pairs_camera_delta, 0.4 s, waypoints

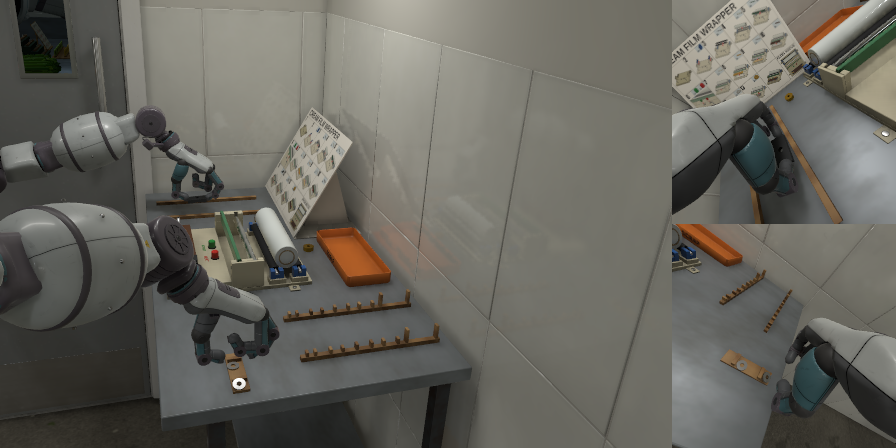R -165 227 996, -5 92 38, 95 -7 29, 19, tips 24 31 133, 25 86 135, 9 54 93. L -395 -69 1720, -4 92 38, -99 2 -16, 27, tips 24 -25 135, 25 -90 135, 9 -55 79. Base. Camera 1476, 5 -92 -39

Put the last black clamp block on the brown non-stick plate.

R: position x=+0 y=+0 z=+0 grip=+1 thumb thumb_x=+0 thumb_y=+0 thumb_z=+0 index index_x=+0 index_y=+0 index_z=+0 middle middle_x=+0 middle_y=+0 middle_z=+0 | L: position x=+5 y=+22 z=-157 rotation rx=+0.2 ry=-6.0 rz=-2.0 grip=-15 thumb thumb_x=+1 thumb_y=-15 thumb_z=-5 index index_x=+2 index_y=+12 index_z=-4 middle middle_x=+0 middle_y=+0 middle_z=+0 | base forward=+0 left=+0 turn_left=+0.0
